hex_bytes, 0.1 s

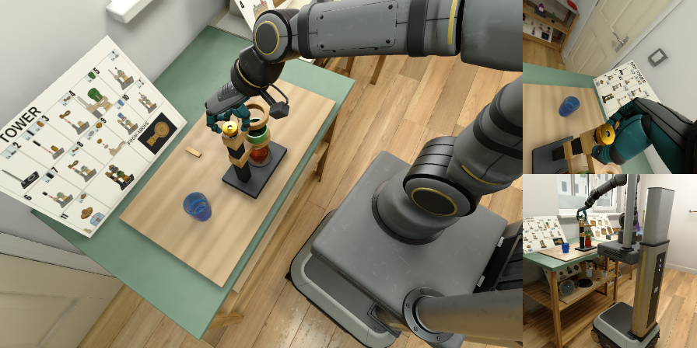R -95 464 326, 1 100 0, -100 1 -2, 24, tips 12 14 104, 13 64 106, 6 37 62. Base. Camera 1486, -7 90 43, 100 8 0

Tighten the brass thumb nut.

7FD8048017FD7F856DB3F800800800800800800800800800800800800
